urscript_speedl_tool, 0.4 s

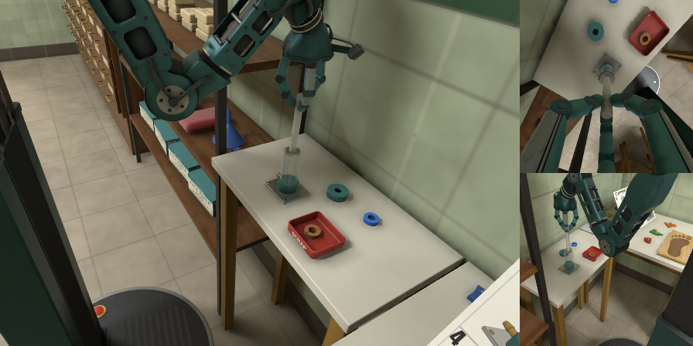R 104 320 689, 0 100 0, -80 0 -60, 12, tips 0 -14 152, 13 7 152, -12 7 152. Base. Camera 558, 4 60 80, 100 -6 0

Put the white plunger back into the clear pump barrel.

speedl(in_tool([0.000, 0.000, 0.024, 0.00, 0.00, 0.00]), a=5)
rq_move(255)
set_thumb([0.000, 0.000, 0.000])
set_index([0.000, 0.000, 0.000])
set_middle([0.000, 0.000, 0.000])
set_base([0.000, 0.000, 0.000])
